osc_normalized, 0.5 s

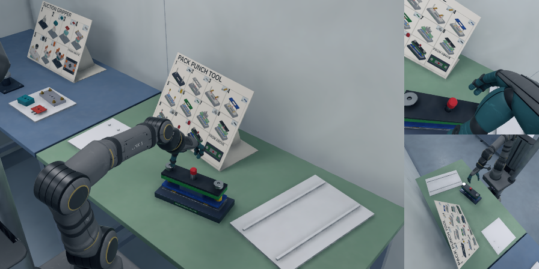R 425 46 197, 9 25 -96, 97 -26 3, 70, tips 12 -2 105, 20 81 105, 6 81 105. Base. Camera -319 -734 1013, 60 57 -56, 69 -73 -1

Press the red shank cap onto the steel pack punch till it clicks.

[-0.004, -0.003, 0.004, 0.000, 0.000, 0.000, -0.73, 0.000, 0.000, 0.000, 0.000, 0.000, 0.000, 0.000, 0.000, 0.000, 0.000, 0.000, 0.000]
